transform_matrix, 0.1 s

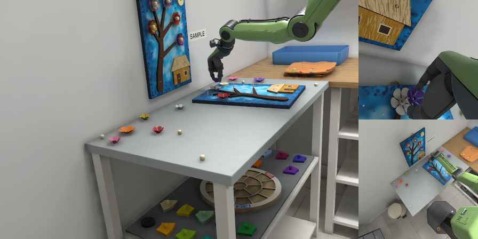R 625 -407 69, 0 0 -100, 80 -61 0, 18, tips 15 23 124, 15 69 125, 7 44 72, -10 40 63. Base. Camera 71 910 379, 47 -82 -32, -88 -47 -10
matrix: 0.606 0.795 -0.002 0.625 0.795 -0.606 -0.004 -0.407 -0.004 0.001 -1.000 0.069; gripper: 0.018; thumb: 0.015 0.023 0.124; index: 0.015 0.069 0.125; middle: 0.007 0.044 0.072; ring: -0.010 0.040 0.063
base: 0.000 0.000 0.000

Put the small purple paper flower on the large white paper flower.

matrix: 0.578 0.816 -0.008 0.629 0.816 -0.578 -0.009 -0.403 -0.012 -0.002 -1.000 0.062; gripper: 0.016; thumb: 0.015 0.025 0.124; index: 0.015 0.068 0.125
